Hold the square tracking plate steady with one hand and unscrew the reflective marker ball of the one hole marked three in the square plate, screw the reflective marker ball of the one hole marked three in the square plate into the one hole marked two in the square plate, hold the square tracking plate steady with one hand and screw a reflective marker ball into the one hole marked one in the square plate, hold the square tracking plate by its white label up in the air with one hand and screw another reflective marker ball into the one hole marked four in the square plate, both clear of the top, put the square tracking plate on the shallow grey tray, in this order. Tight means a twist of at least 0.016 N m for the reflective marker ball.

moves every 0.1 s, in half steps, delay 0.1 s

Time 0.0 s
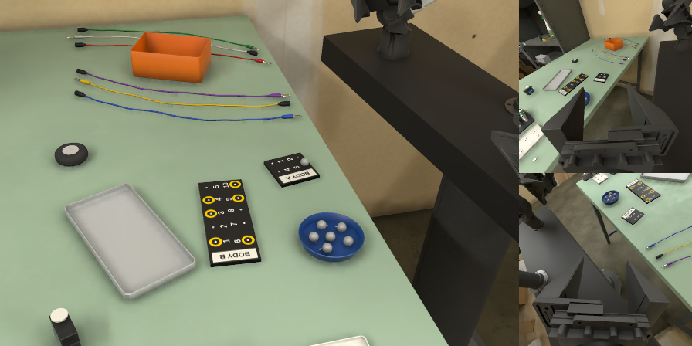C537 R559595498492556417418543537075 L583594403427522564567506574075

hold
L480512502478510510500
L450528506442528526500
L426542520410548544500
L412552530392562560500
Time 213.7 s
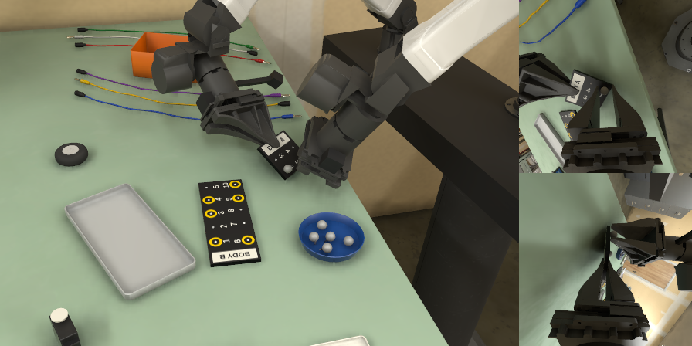C537 R514631447549545425527411465005 L528640445466589531594535503020

L498498506508478494497
L506504502492524506500
L520512496476570516497
L524514490462610530500
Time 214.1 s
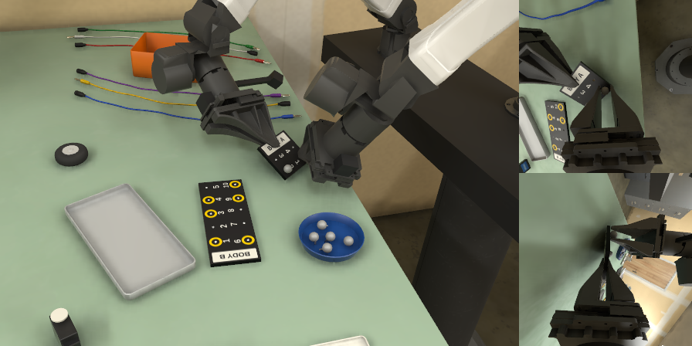C537 R514631447549545425527411465005 L528640445465588531594532514014

L530516490450640538497
L528520490440660544500
L526522488434670548500
L522522486430674550500
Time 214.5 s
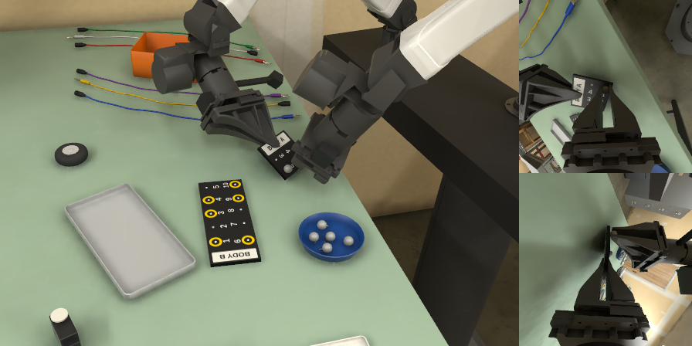C537 R514631447549545425527411465005 L528639445465588531577546456013

L516520482430674552500
L508518482430672552500
L502514482430672554500
L492496486430670558500
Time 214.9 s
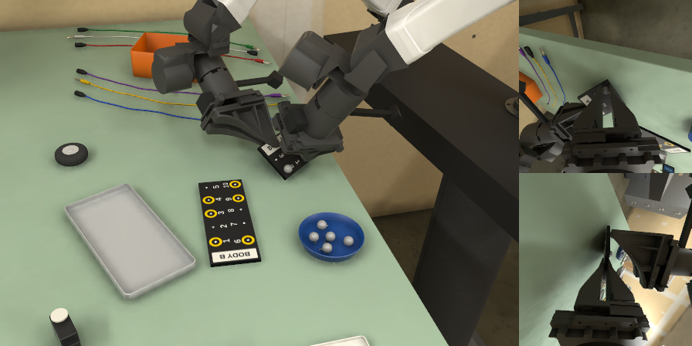C537 R514631447549545425527411465005 L529639444465589531510536407013

L482478490430670564500
L478476496428670566500
L474478500430670568500
L472476504430670570500
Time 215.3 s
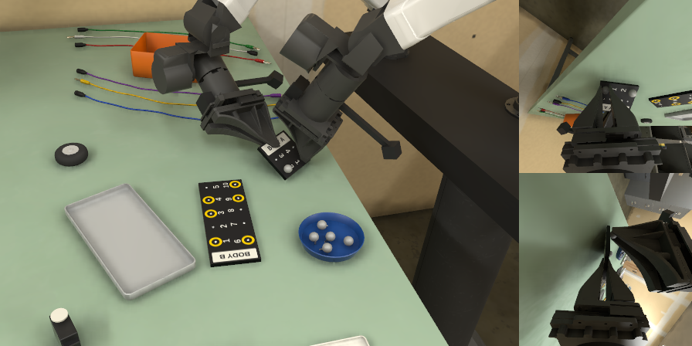C537 R514631447549545425527411465005 L528639443466589530437502422013

L470474510432670570500
L470474514432670570500
L472472520432670570500
L476472522434666568500
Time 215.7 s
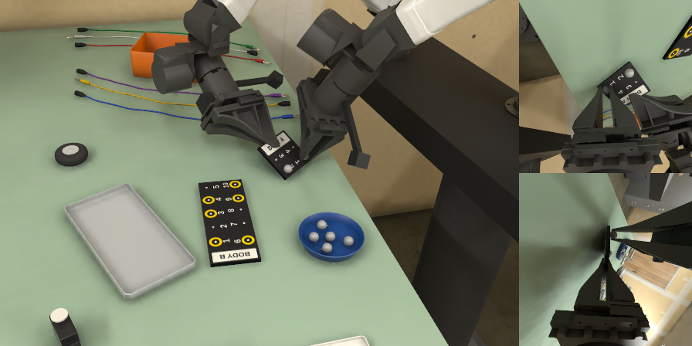C537 R514631447549545425527411465005 L528639443465589530406467489013

L482474524440658564500
L490480518456624550500
L498484510472588534500
L500486508
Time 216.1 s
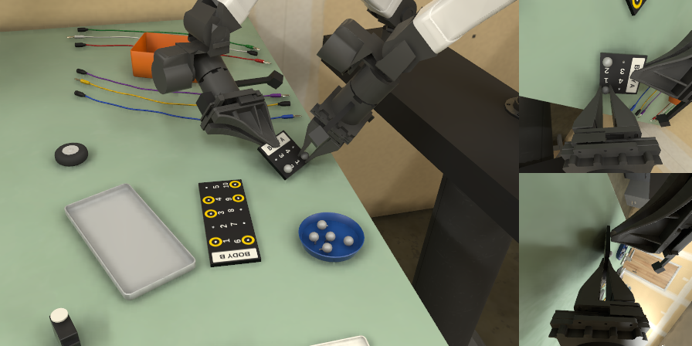C537 R514631447549545425527411465005 L527639443464589530432454556013

hold
hold
L518502510518470482513
L532514510534424460500
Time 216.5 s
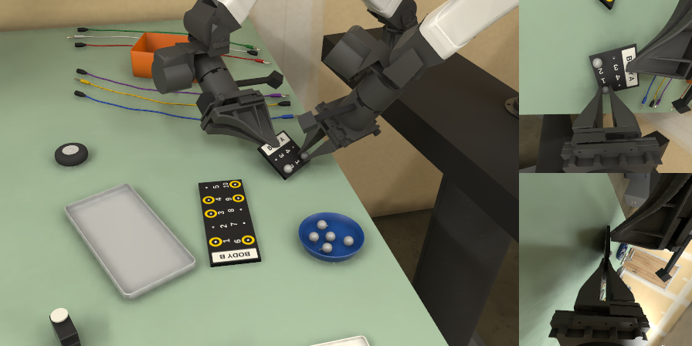C537 R514631447549545425527411465005 L527639443464588530443454568013

L536518506548380444500
L530512506556352438500
L526514504560336434500
L530516500562330432500
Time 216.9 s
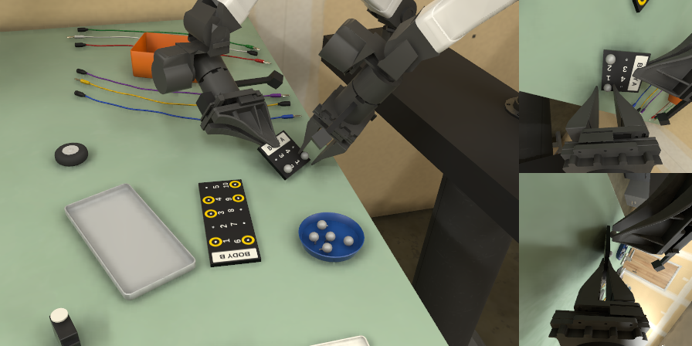C537 R514631447549545425527411465005 L528639444466589531413457526026

L530516502562328430500
L524514504562328430500
L520512506564328430500
L516510510564330430500
